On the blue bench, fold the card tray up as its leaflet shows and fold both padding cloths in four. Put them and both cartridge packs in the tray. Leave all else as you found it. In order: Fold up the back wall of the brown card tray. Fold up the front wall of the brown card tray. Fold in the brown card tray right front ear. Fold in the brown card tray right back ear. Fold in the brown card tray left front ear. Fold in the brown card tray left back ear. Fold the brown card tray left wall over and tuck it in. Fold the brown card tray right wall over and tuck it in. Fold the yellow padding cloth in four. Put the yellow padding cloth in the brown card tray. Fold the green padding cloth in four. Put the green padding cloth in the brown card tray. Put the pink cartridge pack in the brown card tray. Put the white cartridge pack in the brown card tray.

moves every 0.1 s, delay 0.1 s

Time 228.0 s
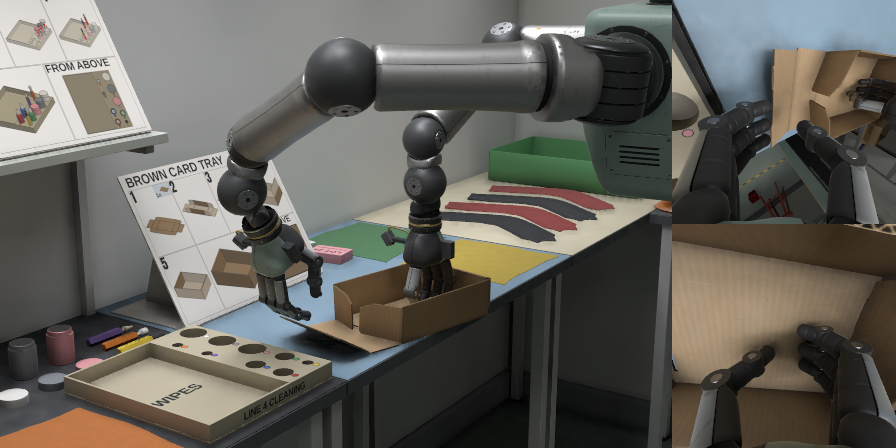C515 R540662707502600502558497581025t500481642i523524645m500523645r477524645e581549751 L485642662538587533565450557029t500524645i523477646m500477646r477477646e503543587

hold
hold
L502505501i500501500
L503511502t500499500m500501500r500501500
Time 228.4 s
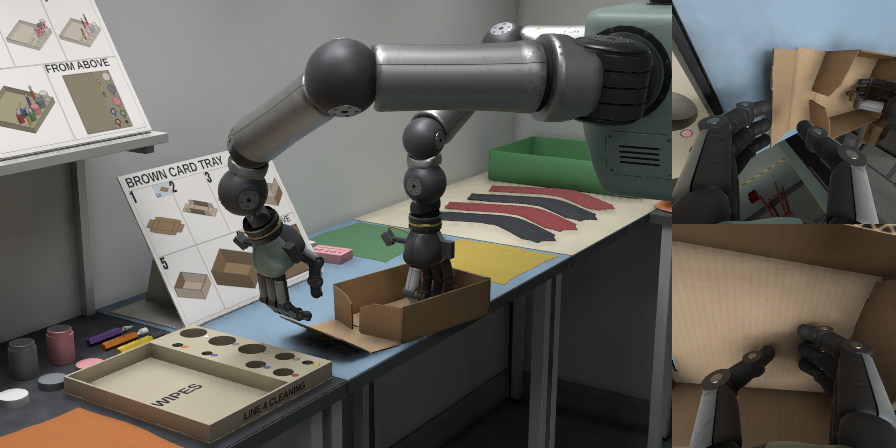C515 R540662707502600502558497581025t500481642i523524645m500523645r477524645e581549751 L485642663538587533565450557029t500524645i523477646m500477646r477477646e503543587

L504514503t500498500
L503513503t500494498i500502499m500503499r500503499
L502512503t500499500i500499500m500499500r500501500
L503513502t500496499i500502500m500502500r500502500
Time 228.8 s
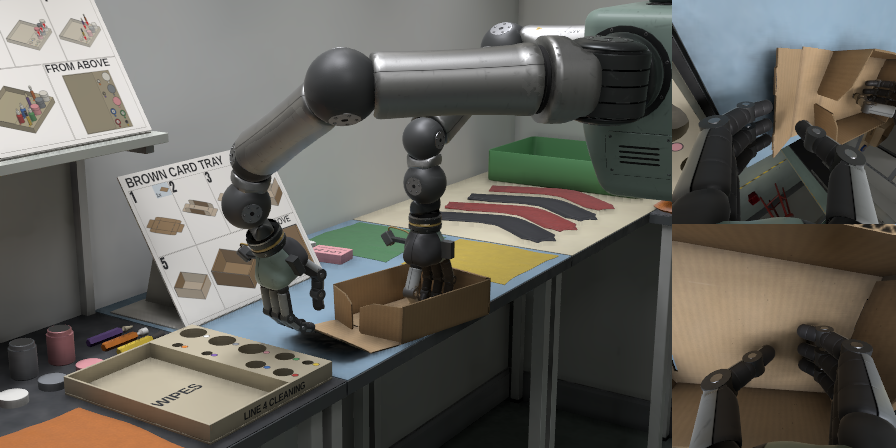C515 R540662707502600502558497581025t500481642i523524645m500523645r477524645e581549751 L486649664538587533565450557025t500521644i523479646m500479646r477479646e503546588

L503513503t500502501i500500501m500500501r500500501
L504512503t500499500
L506509505t500502501
L507505506
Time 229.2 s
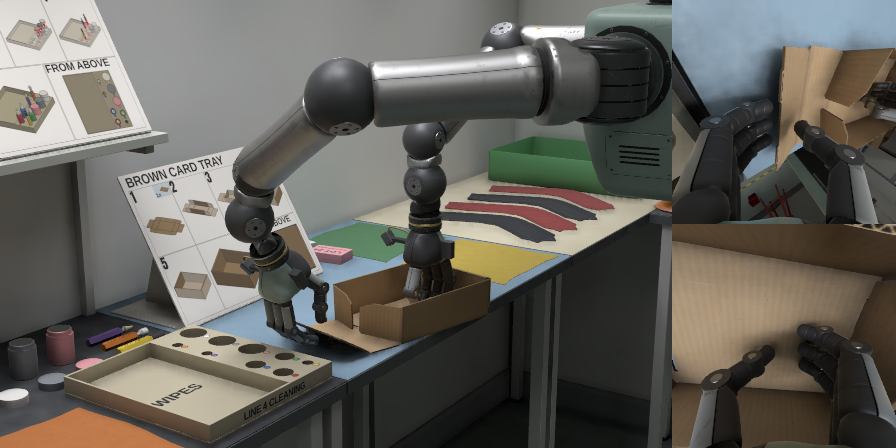C515 R540662707502600502558497581025t500481642i523524645m500523645r477524645e581549751 L488654665538587533565450557024t500521644i523478647m500479647r477479647e503549590

L509500507
L509496507
L507492507
L506489506
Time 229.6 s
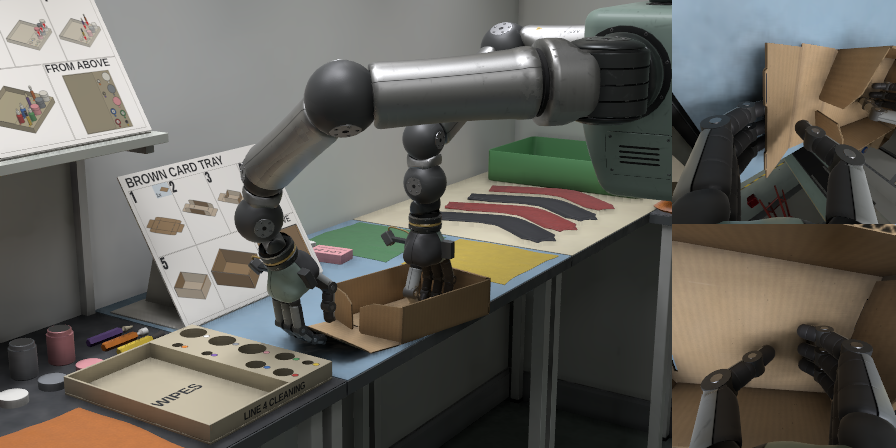C515 R540662707502600502558497581025t500481642i523524645m500523645r477524645e581549751 L491654667538587533565450557025t500522645i523478647m500479647r477479647e503550591

L506487505
L506487505
L507489505
L508489506501501499500
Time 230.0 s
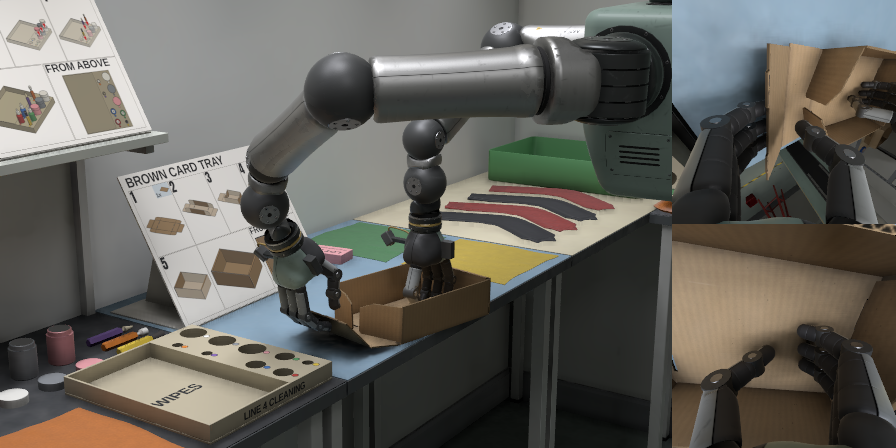C515 R540662707502600502558497581025t500481642i523524645m500523645r477524645e581549751 L493649669537587533565450557026t500522645i523478647m500479647r477479647e503547590

L508490507
L508491508501500498500r500500499
L509491509502500497500i500501500
L510492509504500496500r500501499
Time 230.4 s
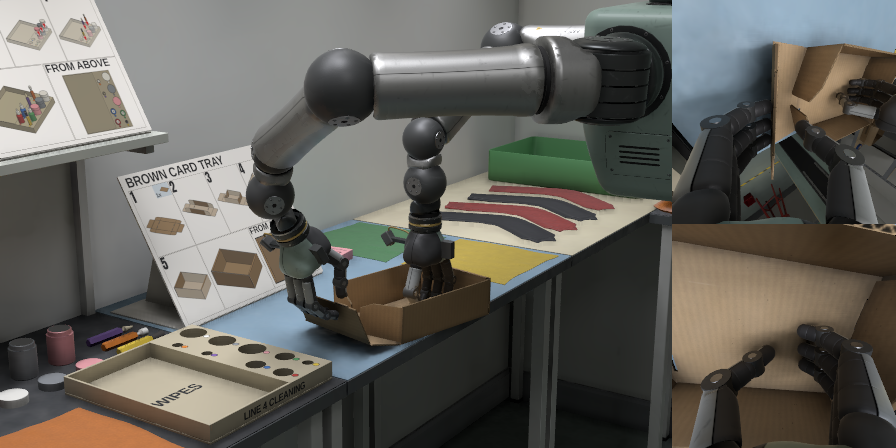C515 R540662707502600502558497581025t500481642i523524645m500523645r477524645e581549751 L496645672540585534564448556026t500522645i523478647m500478647r477478647e503546589

L510493509506500494500m500501499
L510495508507500491500i500502499m500502499
L509499508509500489500
L509502508510500489500i500503499
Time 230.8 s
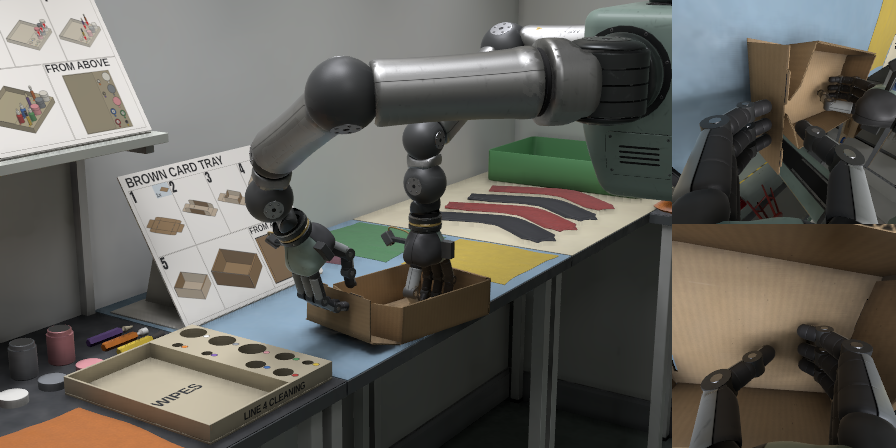C515 R540662707502600502558497581025t500481642i523524645m500523645r477524645e581549751 L500642676549577542558436551026t500522645i523477647m500478647r477478646e503548588

L509503507510500489500i500504499m500502499
L508505507510500488500
L507506506511500487500m500501500
L506506505510500488500m500499501
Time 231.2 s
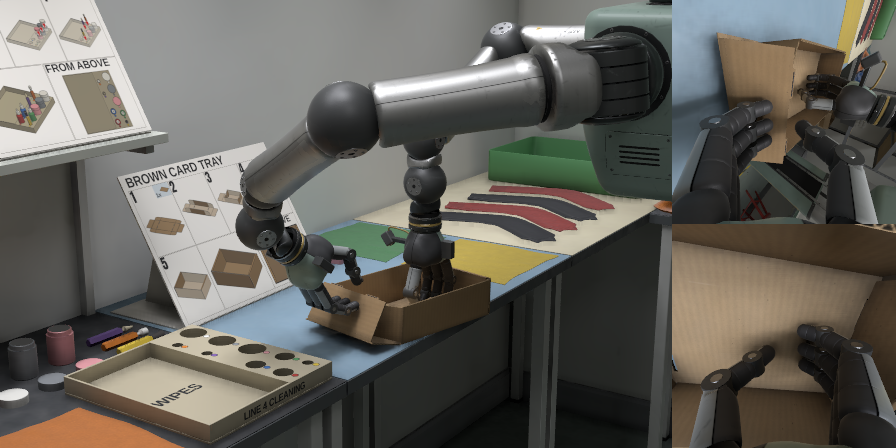C515 R540662707502600502558497581025t500481642i523524645m500523645r477524645e581549751 L504644679561560552545420540025t500522645i523479646m500480646r477479646e503556587

L504504503506500493500i500502500
hold
Li500499500
hold
L500501500i500498500
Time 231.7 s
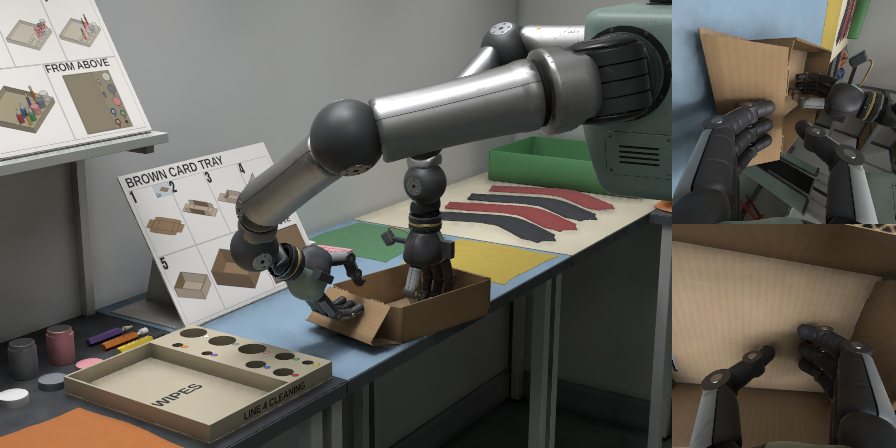C515 R540662707502600502558497581025t500481642i523524645m500523645r477524645e581549751 L505645680565550556538414533025t500522645i523481646m500479646r477479646e504562588

L499504499
L498507498t500501500i500498501r500499501
L497508497m500498501
L497508497
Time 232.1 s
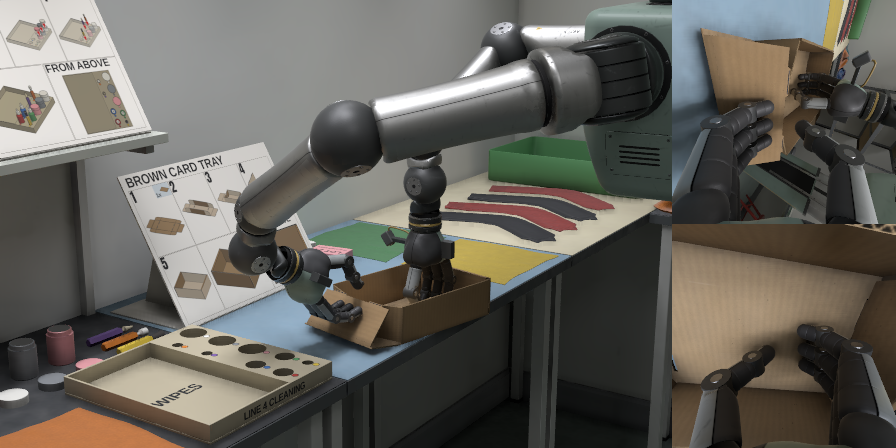C515 R540662707502600502558497581025t500481642i523524645m500523645r477524645e581549751 L504647679565551556538414533025t500522645i523480646m500480646r477479646e504563589

L497508497499500501500
L497508497t500501500i500497501m500497500r500499500
L497507498498499502500
L499505499496500504500t500501500i500496501m500497500
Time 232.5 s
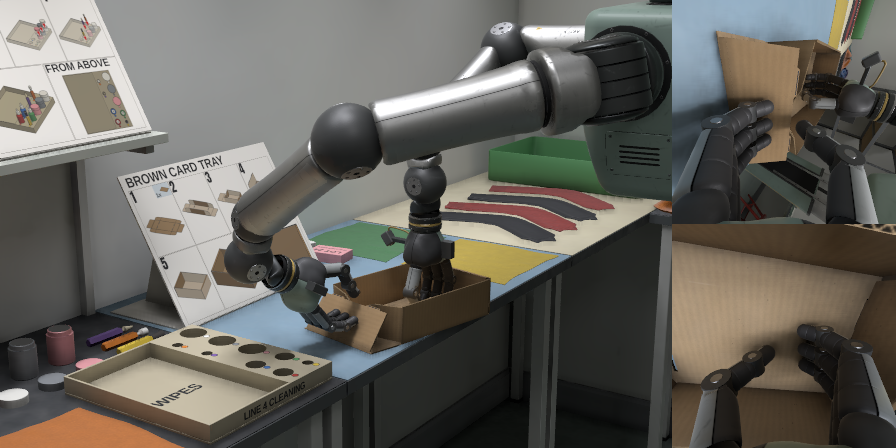C515 R540662707502600502558497581025t500481642i523524645m500523645r477524645e581549751 L502650677565551556539414534026t500523645i523480646m500479647r477478647e504564590

L499504499495500506500t500502500i500495501m500496500r500498500
L499504500495500506500i500494501m500497500r500499500
L500504499494500507500t500502500i500493501r500498500
L501503499494500507500m500501500
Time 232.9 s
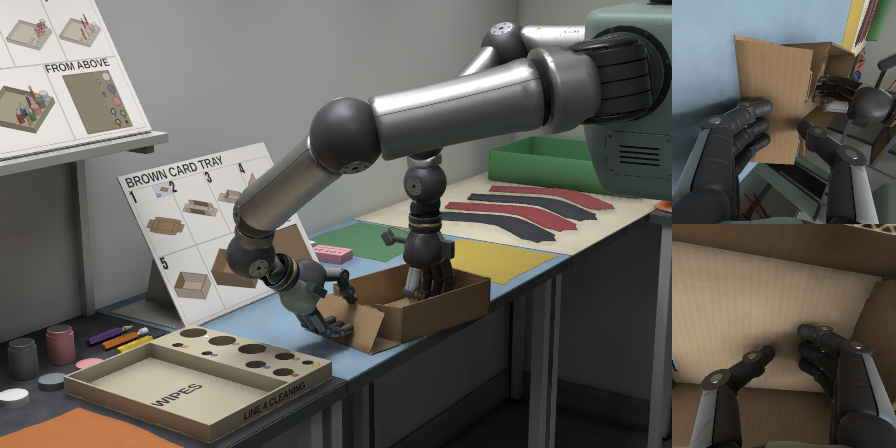C515 R540662707502600502558497581025t500481642i523524645m500524645r477524645e581549751 L501652676560559553545420539032t500525645i523478647m500475647r477477647e504562590

L500502499494500506500t500502500i500494500m500499500r500498500
L499503500496500504500i500498500
L499503500498500502500t500503499i500499499m500497500r500497499
L499503500i500501499m500499500
